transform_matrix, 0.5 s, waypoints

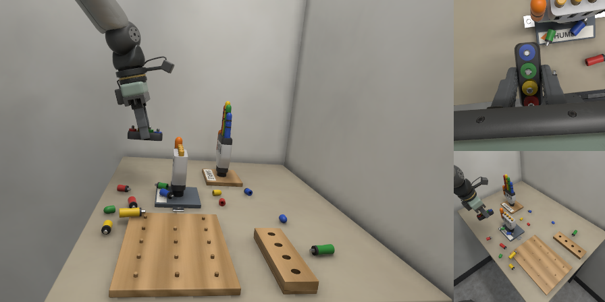R 518 158 138, 27 0 -96, -3 -100 0, 29. Base. Camera 577 -678 281, 17 96 -20, 98 -15 10
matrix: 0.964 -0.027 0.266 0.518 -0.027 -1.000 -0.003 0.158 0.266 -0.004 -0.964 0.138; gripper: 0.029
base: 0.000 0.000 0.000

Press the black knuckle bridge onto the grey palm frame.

matrix: 0.760 -0.615 0.212 0.549 -0.595 -0.789 -0.156 0.123 0.263 -0.007 -0.965 0.195; gripper: 0.000
